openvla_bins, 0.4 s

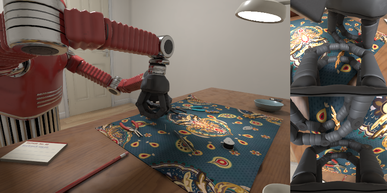R 23 73 549, -10 98 15, 88 16 -45, 0, tips 18 -5 132, 18 6 133, -18 5 132, -18 -5 131. L 51 56 589, 8 62 -78, -100 1 -9, 0, tips 18 6 131, 18 -5 132, -18 -11 131, -18 11 131. Camera 222, 2 -97 -25

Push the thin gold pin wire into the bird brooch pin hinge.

128 129 127 128 128 128 0 128 128 128 128 128 128 128 128 128 128 128 128 128 128 128 128 128 128 0 128 128 128 128 128 128 128 128 128 128 128 128
